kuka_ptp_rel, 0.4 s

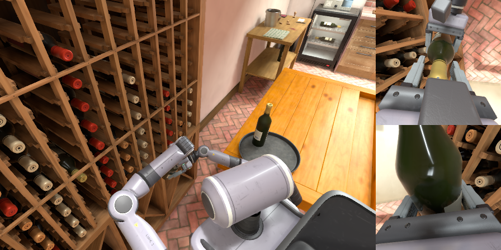R joints 45 29 -43 90 -73 45 -81, 530 -22 886, 25 96 -16, 89 -16 42, 79. L joints 115 7 -90 89 88 -85 -18, 476 -32 1003, 47 -8 -88, -86 16 -48, 56. Torso joints 252. Camera -59 330 1781, 58 -48 -66, -64 -77 0

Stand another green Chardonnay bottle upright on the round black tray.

R: PTP_REL {A1 0.36, A2 3.84, A3 1.89, A4 3.36, A5 1.42, A6 1.15, A7 2.46}
R: GRIP(60.7)
L: PTP_REL {A1 1.83, A2 3.12, A3 2.05, A4 0.35, A5 1.88, A6 -2.23, A7 -2.52}
